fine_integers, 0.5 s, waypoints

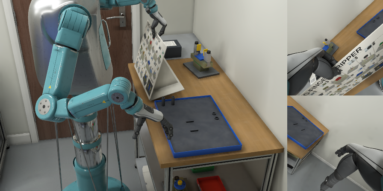R 287 -482 1093, 0 0 -100, 100 0 0, 96, tips 15 -12 123, 21 106 124, 4 106 125. L 377 336 1125, -29 -5 -96, -94 -16 30, 0, tips 15 -39 124, 25 -50 125, 7 -51 125. Base. Camera 195 -1518 1888, 5 85 -52, 100 -7 -1
28684,-48220,109328,-22209,-22217,10,9600,1503,-1201,12308,2122,10563,12425,404,10632,12533,37748,33586,112515,22173,-18692,-2851,0,1538,-3860,12373,2457,-4977,12527,670,-5051,12507,0,0,0

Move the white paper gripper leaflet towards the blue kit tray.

28674,-48218,109325,-22209,-22216,-3,9600,1500,-1198,12309,2123,10560,12426,403,10630,12534,41308,34349,110515,21280,-17963,-4012,0,2051,-7333,10483,1767,-3124,11548,411,-3355,11464,10,-7,-3
